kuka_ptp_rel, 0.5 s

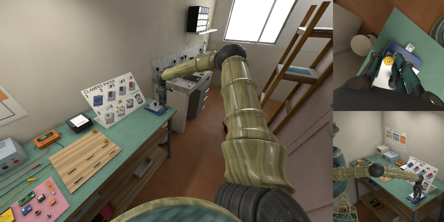R joints 120 41 33 79 123 63 157, 858 -448 60, -1 -1 -100, -65 76 0, 30. Torso joints 594. Base. Camera 124 -45 634, 67 -40 -62, -51 -86 0

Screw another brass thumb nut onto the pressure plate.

PTP_REL {A1 -1.30, A2 1.32, A3 2.94, A4 0.20, A5 -2.72, A6 1.24, A7 -19.86}
GRIP(31.1)
